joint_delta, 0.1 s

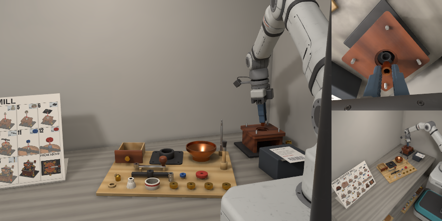R joints 15 52 74 -8 57 -57, 676 -195 127, -9 -10 -99, 73 -68 1, 17. Torso joints 512. Base. Camera -391 449 488, 94 -23 -26, -25 -97 -3

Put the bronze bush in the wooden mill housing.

R500507503499490502495 B500500500
